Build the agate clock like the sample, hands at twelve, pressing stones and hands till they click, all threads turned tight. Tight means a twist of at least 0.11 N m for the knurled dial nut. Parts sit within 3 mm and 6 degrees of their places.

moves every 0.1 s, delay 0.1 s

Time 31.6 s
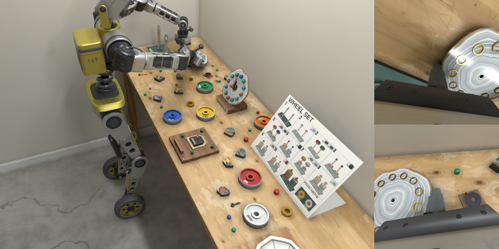C541 R533763692558570542559498420000e496701601 L499765731499600501562501422000e435678726

R488500513 L509500488
R486500513 L510500487
R485500514 L510500487498502498500
L510500487
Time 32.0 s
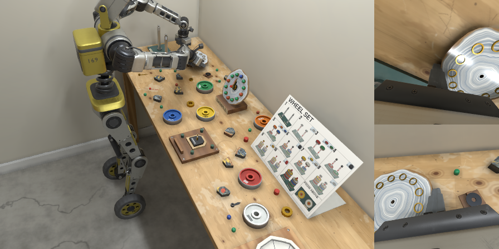C541 R534763692560569540558497418000e495701602 L500765731498600502563502422000e436678726

hold
hold
R485496514 L511496487
R485491514 L511491487
R484483514 L510484487
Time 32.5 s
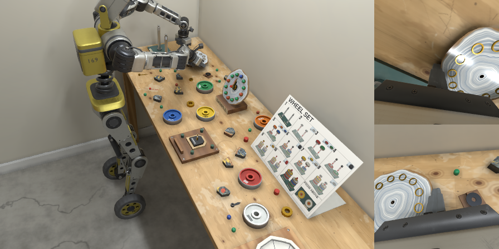C541 R534763692560570539557497418000e494701603 L500765730498600502563503422000e436678726

R483476514 L509476487
R482469513 L510468487
R482463511 L510462486
R479461502503495502500 L508460477497503497500
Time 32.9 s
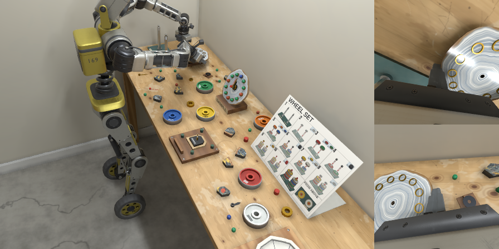C541 R534755692561570539557496418000e497697601 L500757730497600502563503422000e435674727

R476464490503497502500 L506463466497505497500
R472473478503498502500 L504472455497506497500
R470481470503499502500 L502480448497507497500
R469486467504499502500e515491467 L501484444497508497500
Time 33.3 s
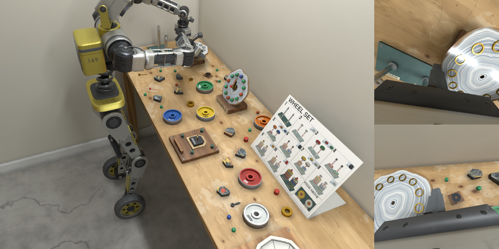C541 R531742683562570536553496415000e504690592 L498745722497600502560504420000e432666728

R469487466504499502500 L501484443497508497500e505486494
R470487466503498502500 L501485443497508497500e508486492
R470486467503498502500 L501485443496508497500e509487491
R470487466503499502500 L501486442496508496500
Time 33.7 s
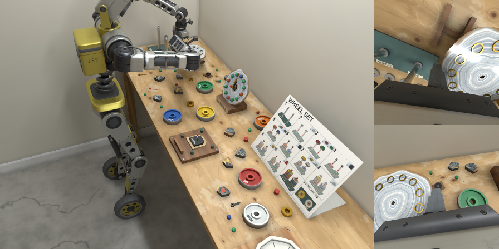C541 R525738663565569531547496412000e509687578 L495740704497600504554505416000e433661726

R470487466504499502500 L501486441496508496500
R471487467504498502500 L500485441496507497500
R472487469504498502500 L500485442496507497500
R474488473504498502500 L500486445495507497500
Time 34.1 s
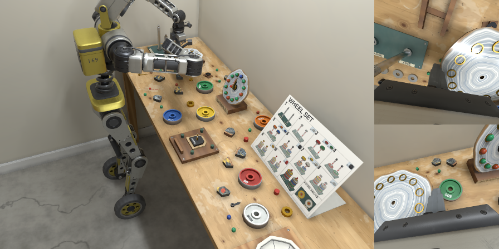C541 R518734642567569525539496408000e511686564 L492736686497600504547505412000e437657722

R476489478504497502500 L501487450495507496500
R479490487504496502500 L503490458495506496500
R483492496504495502500e500494490 L504491466495505497500
R486494505 L505493474
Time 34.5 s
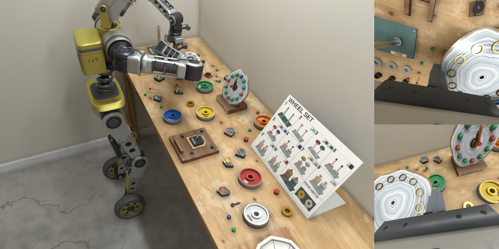C541 R512730627569570521533496406000e511685554 L489733672497600504541505409000e441654717

L506495480
hold
hold
B498500500
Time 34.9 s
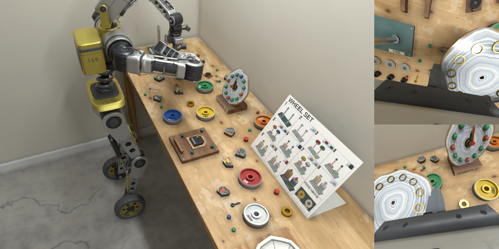C541 R511730624569570520532495405000e511683552 L488732670497600504540505409000e442653716

B491500500
B481500500
R488496515505493501500 B471500500
B462500500
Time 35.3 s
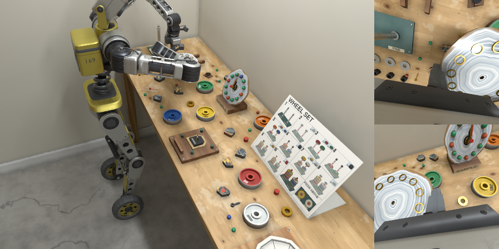C541 R507730622569570520532495405000e508683550 L484732668497600504540505409000e439653714

B453500499
B446500499
B440500499
B436500500
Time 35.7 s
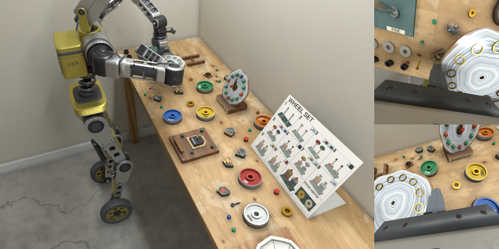C541 R488730614569570520532495405000e490684543 L465732660497600504540505409000e422653707

R489497516 B433500500
B431500499
B430500499
B431500499
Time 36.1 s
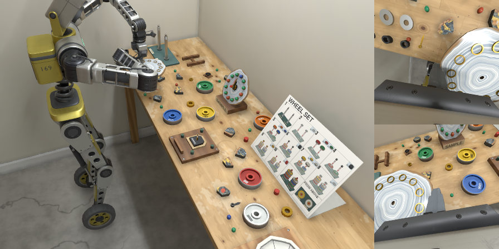C541 R461730603569570519531495405000e464684532 L438732648497600504540505409000e396653696

B434500500
B439500500
B445500500
B451500499
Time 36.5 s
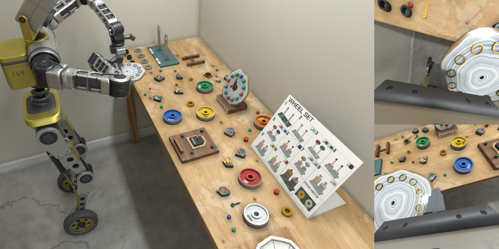C541 R435730592569570519531495405000e437684521 L412732638497600505540505409000e370653685

B458500499
B467500500
B477500500
B487500500
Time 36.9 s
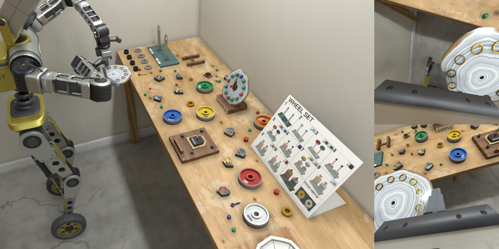C541 R419729585569570519531495405000e420684514 L397732631497600505540505408000e353653678

hold
hold
hold
hold
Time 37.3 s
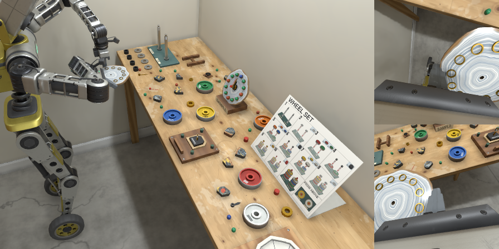C541 R418730585569570519531495405000e417684513 L395732631497600504540505408000e350653677

hold
B500500498
B500500489
B500500475
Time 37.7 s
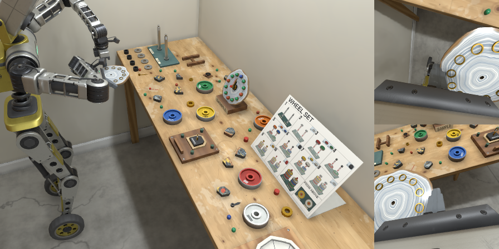C541 R418730584569570519531495405000e417684513 L396732630497600504539505408000e350653677

B500500459
R490497515 L507496482 B500500446
R491497515 B500500437
B500500430
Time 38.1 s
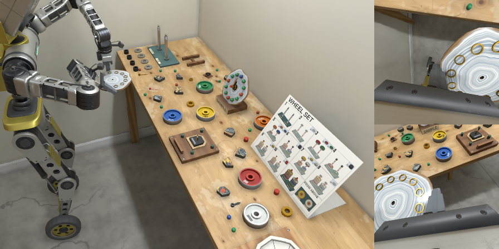C541 R419730570571570510518495402000e410684501 L403732619497600505527505404000e362653672

L504495482494503497500 B500500426
B500500426
B500500430
L502495483 B500500437
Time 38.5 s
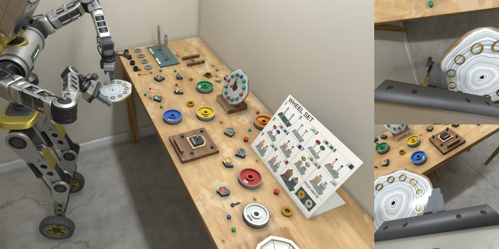C541 R417730547571570494497495400000e394684482 L411732597499600505505505400000e382653659

B500500447
B500500459
B500500473
L499496484 B500500488
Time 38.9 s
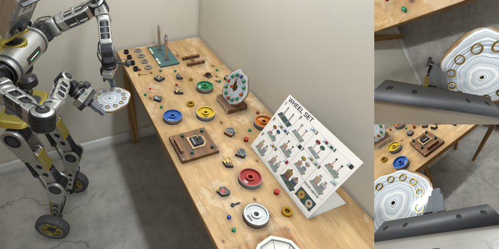C541 R412730531570570484482495402000e378684469 L415732582499600505491505401000e396653646

R499497521 L498496485494502499500
hold
hold
hold
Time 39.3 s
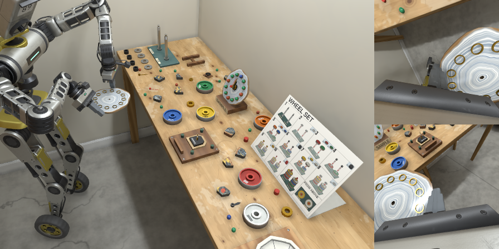C541 R412730531570570483481495402000e376684468 L415732582500600505490505401000e397653645

hold
B508500500
B523500501
B539500501
B549500501
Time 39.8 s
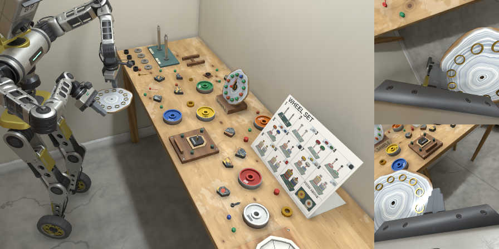C541 R417729530570569483481495402000e380684468 L420732581500600505490505401000e401653644

B552500501
B547500502
B535500501
R497496519 B518500501
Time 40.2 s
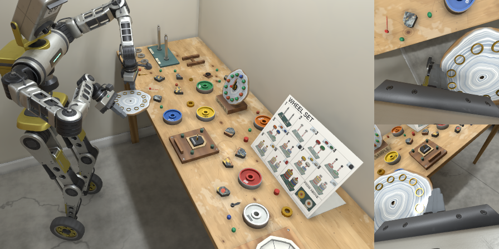C541 R439730528570570484482495402000e401684466 L442732579499600505491505401000e421653642

hold
hold
B499500499
B501500500
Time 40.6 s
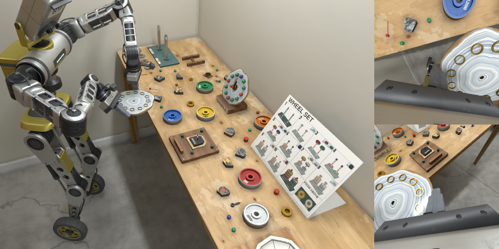C541 R441730528570570484482495402000e406684465 L443732579500600505491505401000e426653642

B503500500
B504500500
B505500500
B505500500
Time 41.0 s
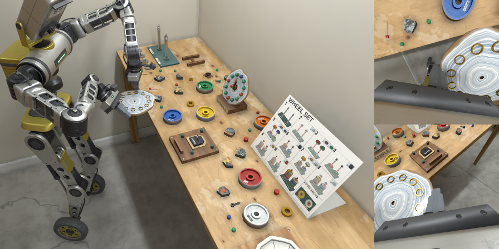C541 R442730528570570484482495402000e407684465 L445732579500600505491505401000e427653642

B505500500
B506500500
B506500500
B507500500
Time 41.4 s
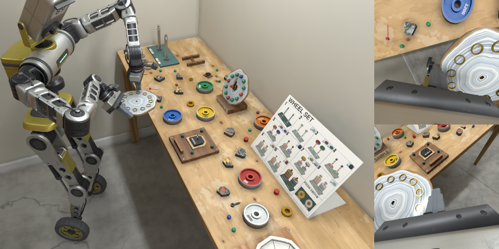C541 R445730528570570484482495402000e409684465 L447732578500600505491505401000e429653641

B507500501
B508500501
B508500500
B509500500
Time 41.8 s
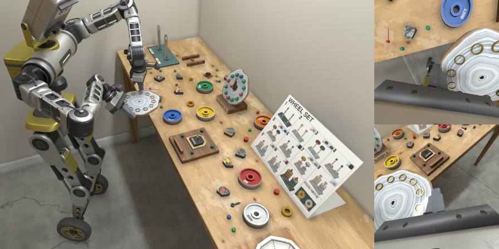C541 R448730527570570484482495402000e412684465 L450732578500600505491505401000e432653641

B509500500
B510500500
B510500500
B510500501
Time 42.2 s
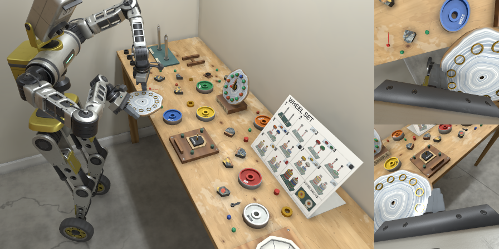C541 R451730527570570484482495402000e416684464 L454732578500600505491505401000e436653641

B510500501
B510500500
B511500500
B511500500
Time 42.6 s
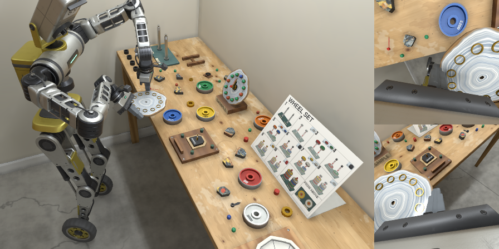C541 R456730527570570484482495402000e421684464 L458732577500600505491505401000e440653640

B511500500
B511500500
B511500501
B511500501
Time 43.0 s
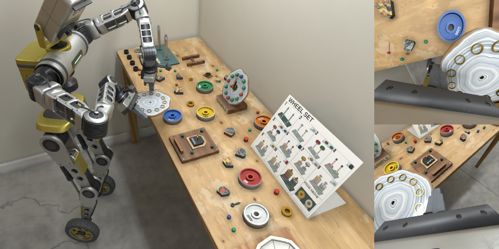C541 R461730526570570484482495402000e425684463 L463732577500600505491505401000e445653640

B511500500
B512500500
B511500500
B511500501
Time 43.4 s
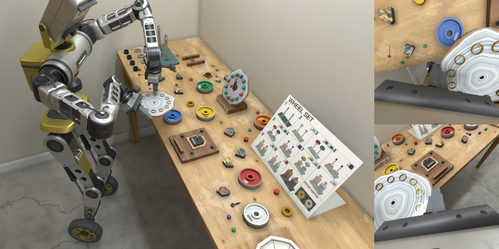C541 R466730526570570484482495402000e430684463 L468732577500600505491505401000e449653639

B511500500
B511500500
B510500500
B510500501
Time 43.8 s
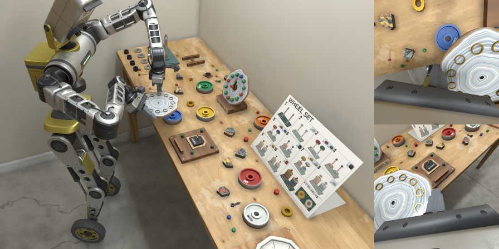C541 R471730525570570484482495402000e435684462 L473732576500600505491505401000e454653639

B509500501
B509500500
B509500500
B509500500
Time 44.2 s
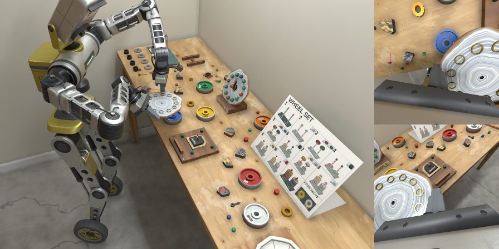C541 R475730525570570484482495402000e439684462 L477732576500600505491505401000e458653639

B508500500
B508500500
B507500500
B506500500
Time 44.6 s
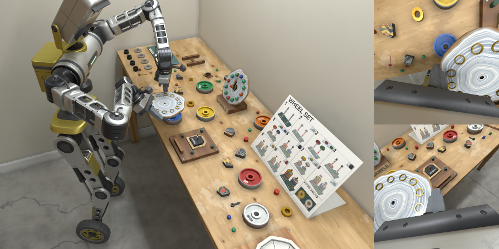C541 R478730525570570484482495402000e443684462 L480732576500600505491505400000e462653638

B506500501
B506500501
B505500500
B504500500
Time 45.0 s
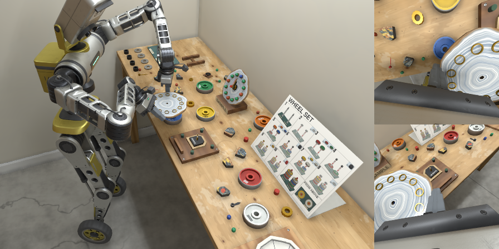C541 R481730525570570484483495402000e446684462 L483732575500600505492505400000e464653638

B504500500
hold
B502500500
B502500500
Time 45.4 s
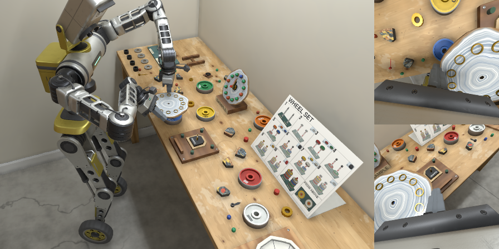C541 R482730524570570484482495402000e447684461 L484732575500600505492505400000e466653638

hold
B501500500
B508500500
B522500501
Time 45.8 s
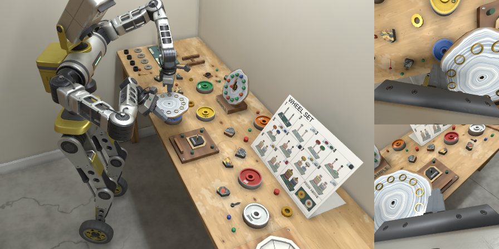C541 R483730524570570484482495402000e448684461 L485732575500600505492505400000e466653638

B535500501
B538500501
B529500501
B513500500
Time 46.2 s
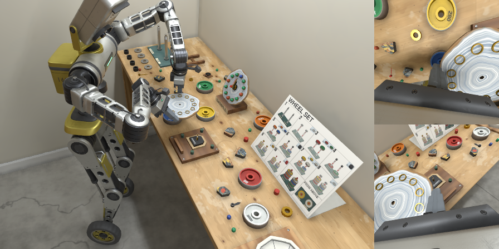C541 R497730523570570484483495402000e460684460 L499732574499600505492505400000e478653637

hold
hold
hold
hold
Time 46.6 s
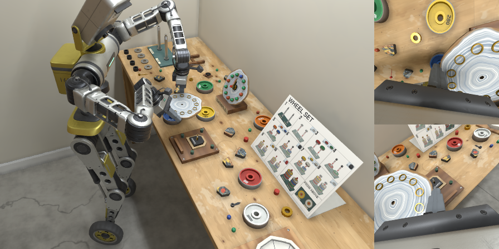C541 R498730523570570484483495402000e463684460 L499732574500600505492505400000e481653637

hold
hold
hold
R507501510505489499500 L502500474494499500500
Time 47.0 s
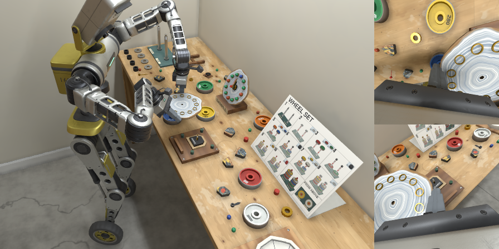C541 R498730523570570484483495402000e463684460 L500732574500600505492505400000e481653637

R516505501505485499500 L506504464494496499500
R525510491505482499500 L509508454494492499500
R530512487505480500500 L512511449494489499500
R533514485504478500500 L514513446494488499500
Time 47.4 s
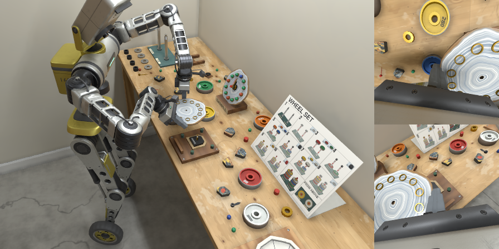C541 R507734514571570493494496400000e455683451 L503736565499600505503505400000e484655630

R533514485504477500500e471496477 L516513445494488498500
R528514488504479500500e480494485 L516512447495489498500
R523513493504481500500 L514511452495490498500
R513512503504485500500 L510510463495494498500
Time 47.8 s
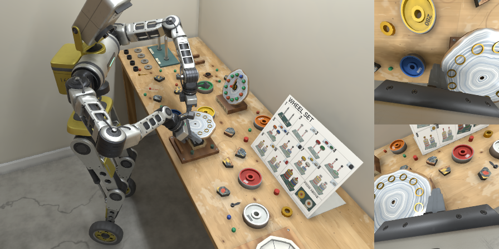C541 R522741500571570507514496401000e443682440 L508744550498600505522505403000e487662613

R504511512504489500500 L506509473495497497500
R497507518504491500500 L504503481
L503498484
hold
